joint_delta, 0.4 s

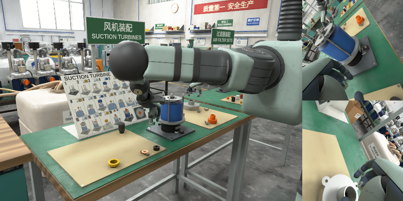R joints 105 47 49 67 26 -22 -84, 627 -346 85, 0 0 -100, 87 48 0, 27, tips 13 12 91, 13 66 92, 5 36 62, -8 33 55. L joints 102 63 69 116 42 -12 -99, 432 178 96, -5 -4 -100, -41 91 -1, 16, tips 14 -19 91, 14 -60 92, 6 -36 62, -8 -34 55. Torso joints 743. Base. Camera -164 769 416, 70 -67 -26, -69 -73 1

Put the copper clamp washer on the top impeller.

R499499500499500500500501t500500500i500500500m500500499r500500500 L465565447497460514357501t500501499i500500500m500500500r500500500 B500500500
